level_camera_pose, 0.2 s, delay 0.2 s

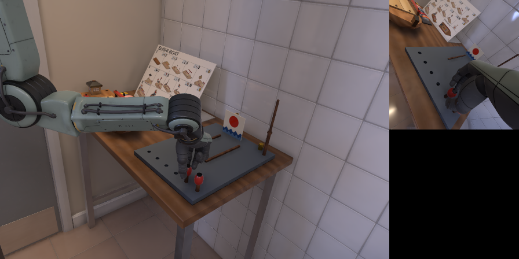R 25 462 640, 0 100 0, 34 0 94, 36, tips 20 29 149, 31 84 150, 8 84 149, -13 48 79. Base. Camera 1372, 5 46 89, 100 -10 0
R506616410500600500534500594036t500500500i500500500m500500500r500500500 B500500500

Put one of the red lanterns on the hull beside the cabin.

R506617410500600500534500594031t500503500i500497500m500498500
